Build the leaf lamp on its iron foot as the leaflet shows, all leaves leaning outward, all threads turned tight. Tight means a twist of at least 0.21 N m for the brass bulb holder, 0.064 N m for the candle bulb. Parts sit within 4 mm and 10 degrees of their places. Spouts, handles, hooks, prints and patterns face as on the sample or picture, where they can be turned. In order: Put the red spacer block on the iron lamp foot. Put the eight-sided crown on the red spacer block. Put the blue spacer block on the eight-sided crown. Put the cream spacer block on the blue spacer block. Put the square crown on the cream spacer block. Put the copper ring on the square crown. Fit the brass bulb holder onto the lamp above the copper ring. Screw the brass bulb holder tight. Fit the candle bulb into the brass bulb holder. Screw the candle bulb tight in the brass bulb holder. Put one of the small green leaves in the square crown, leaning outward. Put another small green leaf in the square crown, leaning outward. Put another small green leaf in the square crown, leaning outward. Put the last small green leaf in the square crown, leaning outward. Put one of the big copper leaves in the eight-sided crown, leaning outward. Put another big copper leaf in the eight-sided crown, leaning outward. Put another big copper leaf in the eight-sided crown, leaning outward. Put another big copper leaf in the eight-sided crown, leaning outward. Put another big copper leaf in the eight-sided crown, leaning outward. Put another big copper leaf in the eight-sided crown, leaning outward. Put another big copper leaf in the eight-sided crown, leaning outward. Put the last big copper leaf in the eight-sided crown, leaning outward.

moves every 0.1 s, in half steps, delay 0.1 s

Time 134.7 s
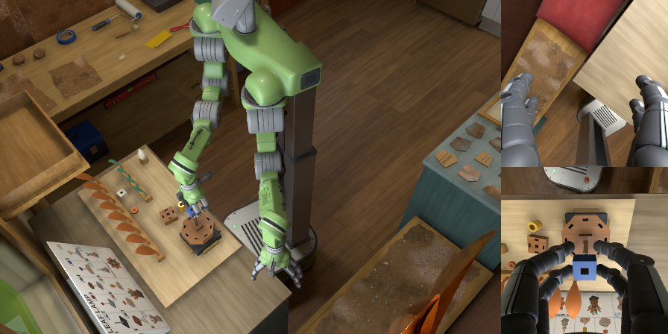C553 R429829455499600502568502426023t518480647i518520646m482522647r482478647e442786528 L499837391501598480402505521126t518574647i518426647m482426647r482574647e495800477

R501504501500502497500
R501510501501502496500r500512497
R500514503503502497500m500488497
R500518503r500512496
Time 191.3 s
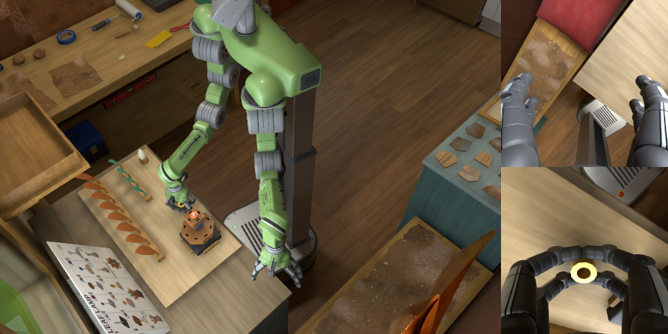C553 R406876484500600500595500468000t518492631i518505631m482507631r482494632e440814553 L499837391501598480402505521126t518574647i518426647m482426647r482574647e495800477

R504422496500492500500
R507400490500488500500
R514390480500480500500
R521388470500474500500
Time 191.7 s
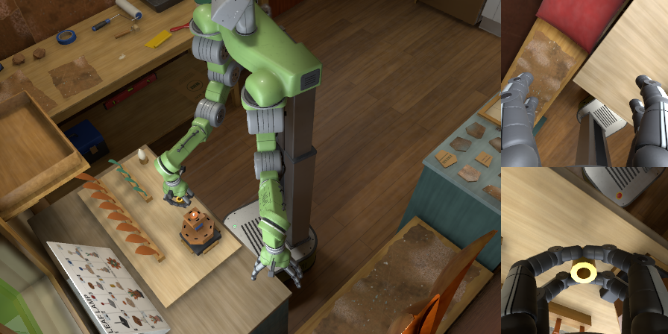C553 R406863483500600500596500473000t518492631i518505631m482507631r482494632e440809552 L499837391501598480402505521126t518574647i518426647m482426647r482574647e495800477

R529396459501468499500
R536404446501464499500
R544418433500462500500
R548430426500462500500e501438436 Le500502500
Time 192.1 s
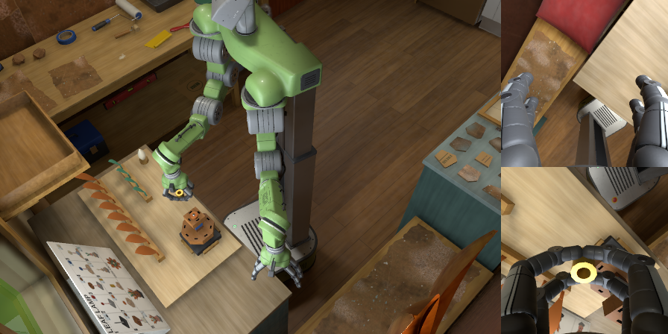C553 R412842475500600500600500494000t518492631i518505631m482507631r482494632e438799544 L499837391501598480402505521126t518574647i518426647m482426647r482574647e495800477

R552450422500466500500e504442434
R553464421499474499500
R546486436499486499500
R534496455
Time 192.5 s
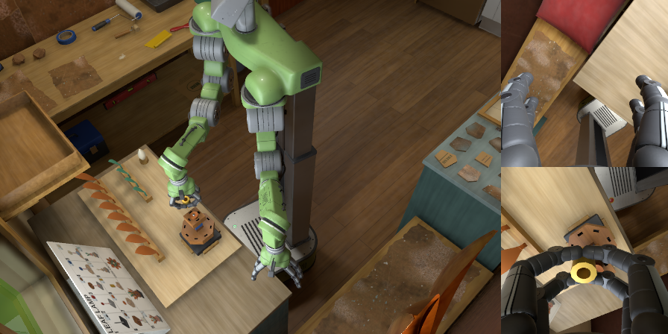C553 R422831459500600501598500518000t518492631i518505631m482507631r482494632e439788531 L499837391501598480402505521126t518574647i518426647m482426647r482574647e495799477

R517502477
R506500494
hold
hold
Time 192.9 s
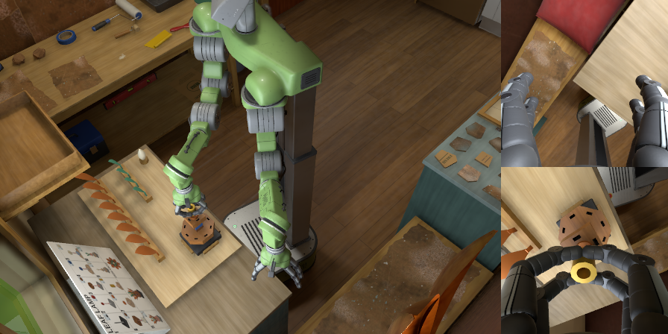C553 R426831452500600501598500520000t518492631i518505631m482507631r482494632e440786525 L499837391501598480402505521126t518574647i518426647m482426647r482574647e495800478

R503504503
R503510503
R503512503499500501500
R500510503
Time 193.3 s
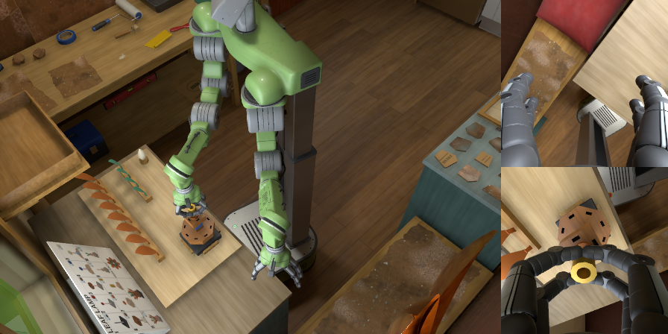C553 R426831452501600500598499520000t518492631i518505631m482507631r482494632e440787526 L499837391501598480402505521126t518574647i518426647m482426647r482574647e495800478

R501508504
R501504504
R501502504
hold
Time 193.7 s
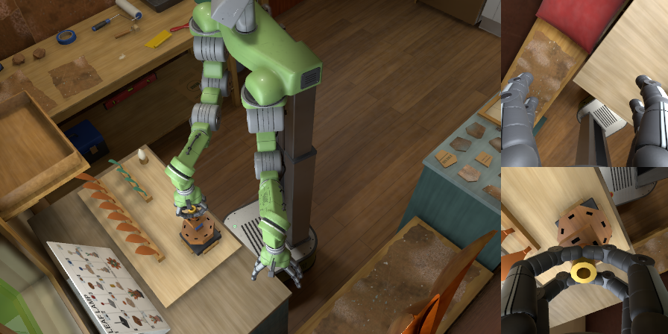C553 R426833452500600500598500520000t518492631i518505631m482507631r482494632e440788526 L499837391501598480402505521126t518574647i518426647m482426647r482574647e495800478

hold
R500502503499544499500
R501502504499588499500
R501502504500612500500
R501502504501614499500
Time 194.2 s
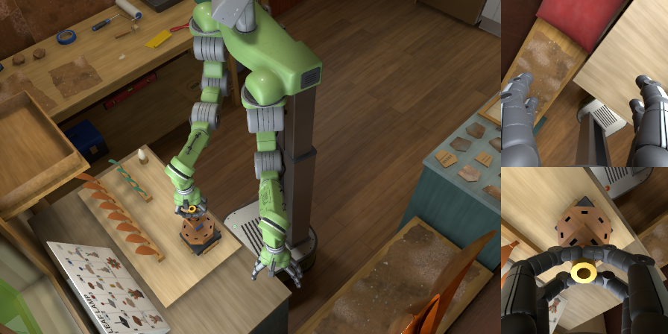C553 R426833452500600499600500491000t518491631i518505631m482507631r482494632e440787527 L499837391501598480402505521126t518574647i518426647m482426647r482574647e495800478

R501502504501614499500
R501500504499612499500
R501500504500612500500
R501500504500614500500e501488501
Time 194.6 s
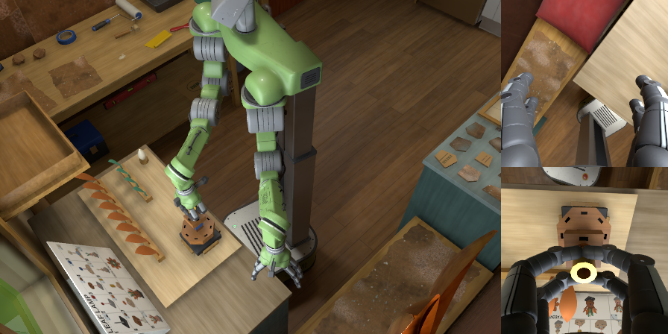C553 R426833452500600499564499423000t518491631i518505631m482507631r482494631e441782527 L499837391501598480402505521126t518574647i518426647m482426647r482574647e495800478

R501500504501614499500
R503500506499612499500e499496501
R503500506499612499500
R503500506499612499500e500502500
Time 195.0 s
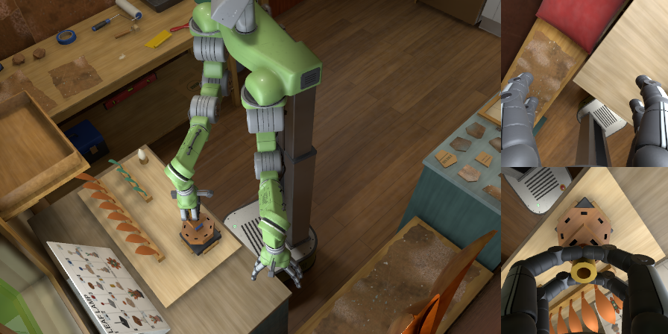C553 R426833452500600500489499401000t518492631i518505631m482507631r482494631e441780528 L499837391501598480402505521126t518574647i518426647m482426647r482574647e495800477

R503500506501614499500e500500497
R504500504500614500500e500502497
R504500504500612500500e501502499
R504500504499612499500e500502500
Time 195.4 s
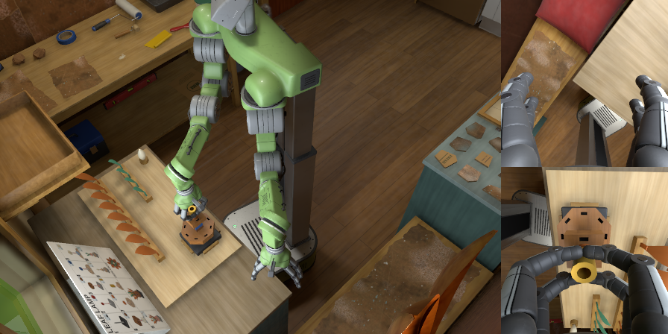C553 R426834452500600500421500438000t518492631i518505631m482508631r482494631e441779528 L499837391501598480402505521126t518574647i518426647m482426647r482574647e495800477

R504498504499612499500e499500499
R504498504499612499500e500496500
R504496504500612500500e500498497
R503496503500606500500e500498497
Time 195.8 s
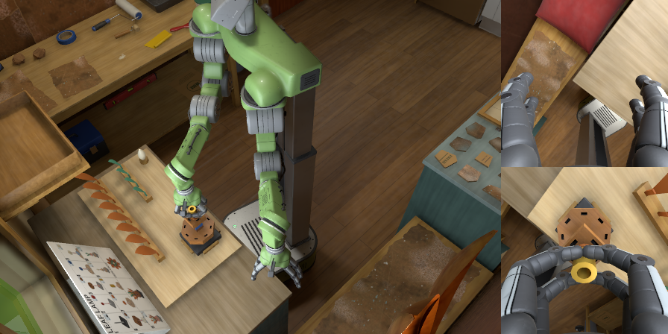C553 R426834452500600499401500513000t518492631i518505631m482508631r482494631e441779528 L499837391501598480402505521126t518574647i518426647m482426647r482574647e495800477

R503496503500570500500
hold
hold
hold
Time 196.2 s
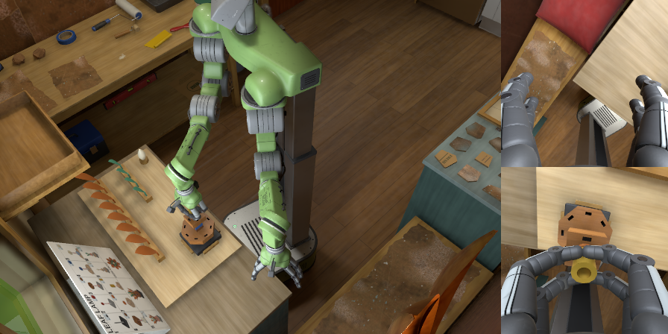C553 R426834452500600500420500560000t518492631i518505631m482508631r482494631e441779528 L499837391501598480402505521126t518574647i518426647m482426647r482574647e495800477

Rt500503498i500495497m500494497r500505497
Rt500499500i500499500m500499500r500501500
Ri500501500m500501500r500499500
Rt500498500i500502500m500502500r500498500
Rt500498500i500503500m500503500r500497500
Rt500497500i500503500m500503500r500496500
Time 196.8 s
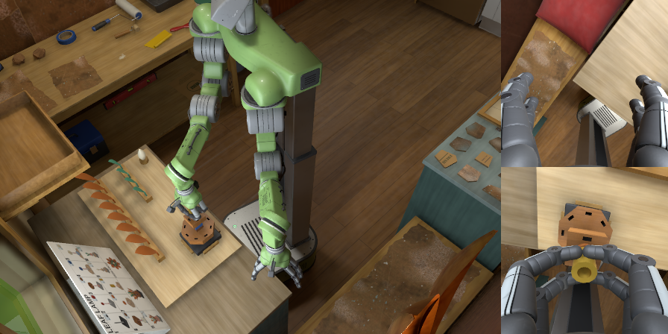C553 R426833452500600500420500559000t519490631i518506632m482509631r482493632e441779528 L499837391501598480402505521126t518574647i518426647m482426647r482574647e495800477

Rt500492500i500511499m500509499r500488499
Rt500495499i500512498m500507499r500488498
R501498504t500497500i500511499r500491499
Ri500504500m500501500r500498500
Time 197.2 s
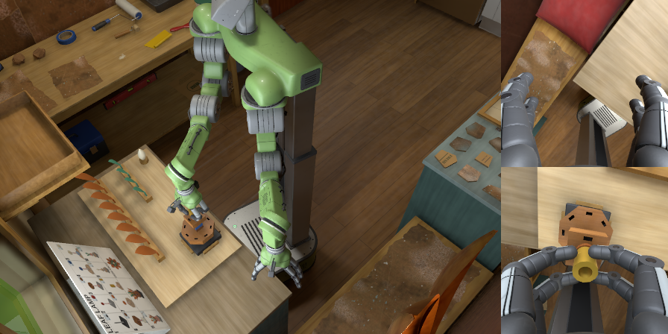C553 R426833452500600500419500559015t519484631i518515631m482516631r482484631e441779528 L499837391501598480402505521126t518574647i518426647m482426647r482574647e495800477

R500498503500478500500i500499500r500502500
R500498503500438500500i500497500
R500498503500406500500
R503500503500392500500
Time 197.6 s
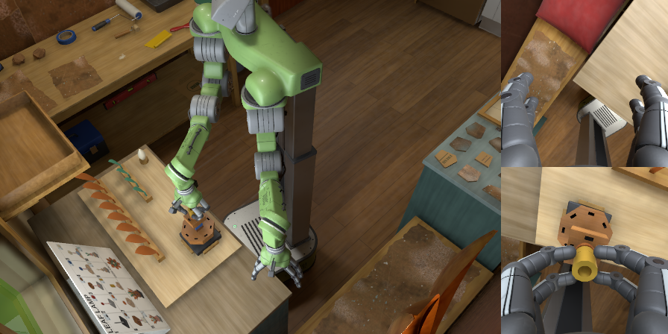C553 R426833452500600500410500543018t519484631i518518630m482517631r482483630e441779528 L499837391501598480402505521126t518574647i518426647m482426647r482574647e495800477

R501500504499392501500
R501500504499392501500
R500500503500392500500
R501498501500392500500
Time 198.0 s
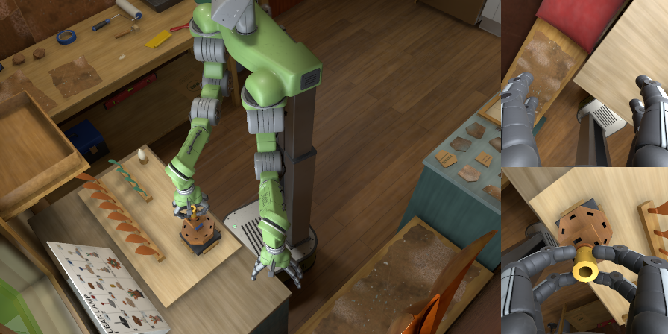C553 R426833452500600499405499469017t519484631i518517630m482517631r482483630e441783528 L499837391501598480402505521126t518574647i518426647m482426647r482574647e495800477

R500498503500392500500
R500500503500392500500
R500500503500390500500
R500500503500392500500
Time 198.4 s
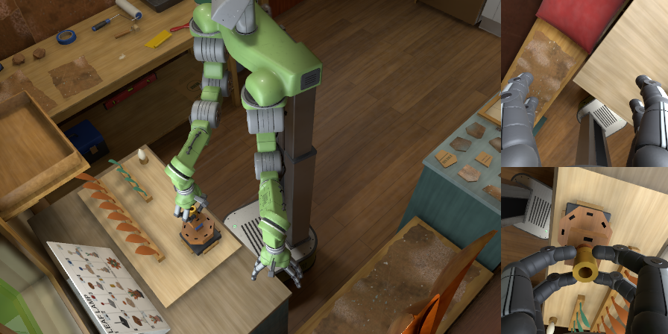C553 R426833452500600499453499412017t519484631i518517630m482517631r482483630e441786527 L499837391501598480402505521126t518574647i518426647m482426647r482574647e495800477

R500498503500392500500
R500498503499392501500
R501498504499392501500
R501500504501392501500
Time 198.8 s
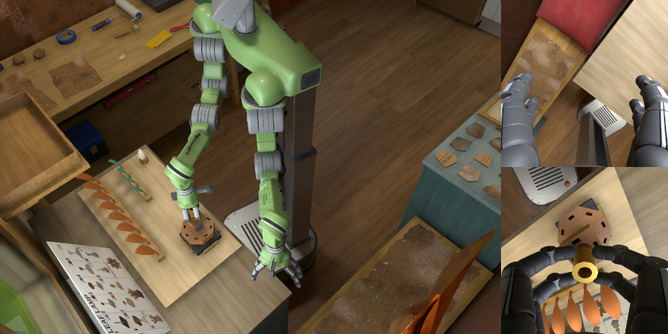C553 R426833452500600499527499404017t519484631i518517630m482517631r482483630e440789526 L499837391501598480402505521126t518574647i518426647m482426647r482574647e495800477

R501498501501392501500
R501498501500392500500
R501498501500392500500e500506497
R500500503500392500500
